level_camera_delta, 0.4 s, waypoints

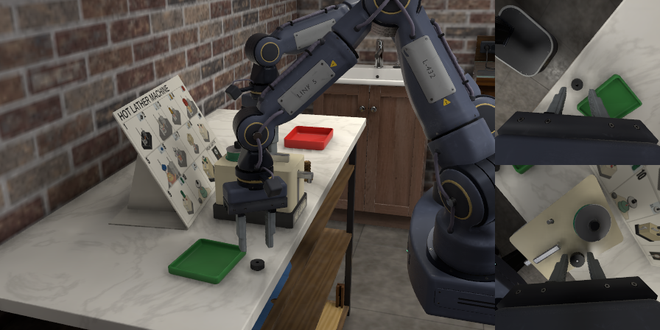R 31 402 1229, 0 100 0, -67 0 74, 35. L 2 497 942, 0 100 -1, -96 0 -27, 42. Base. Camera 555, -1 34 94, 100 3 0

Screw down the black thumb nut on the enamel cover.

R501500500500389500500 L499500500500500499500 B500500500
